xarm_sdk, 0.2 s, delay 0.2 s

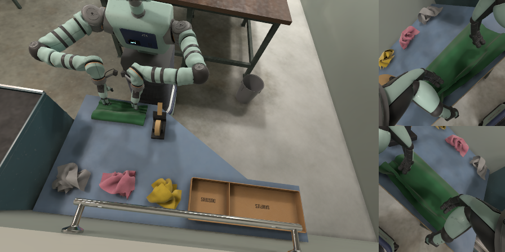R 449 -111 48, -36 7 -93, 93 1 -36, 62, tips 12 2 105, 18 77 105, 3 77 106. L 449 35 48, -36 -7 -93, -93 0 36, 62, tips 13 -2 104, 18 -77 105, 4 -77 105. Base. Camera 961 297 875, -44 5 -90, -12 99 11
right.set_servo_cartesian([449.5, -110.7, 48.0, -159.1, -3.7, 89.0])
right.set_gripper_position(652)
right.move_thumb(12.2, 2.2, 104.6)
right.move_index(17.6, 76.7, 104.8)
right.move_middle(3.1, 76.5, 105.8)
left.set_servo_cartesian([448.6, 35.2, 48.0, 158.9, -3.7, -88.5])
left.set_gripper_position(651)
left.move_thumb(12.6, -2.4, 104.5)
left.move_index(17.8, -76.6, 105.4)
left.move_middle(3.5, -76.8, 104.9)
base.move(0.0, 0.0, 0.0)

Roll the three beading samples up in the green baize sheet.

right.set_servo_cartesian([500.2, -111.1, 57.0, -168.4, -4.1, 89.5])
right.set_gripper_position(703)
right.move_thumb(12.2, 0.2, 104.6)
right.move_index(17.6, 78.7, 105.8)
right.move_middle(3.1, 79.3, 104.8)
left.set_servo_cartesian([499.3, 34.9, 57.9, 168.2, -4.0, -89.0])
left.set_gripper_position(705)
left.move_thumb(12.6, -0.4, 104.5)
left.move_index(17.8, -79.5, 105.4)
left.move_middle(3.5, -78.8, 104.9)
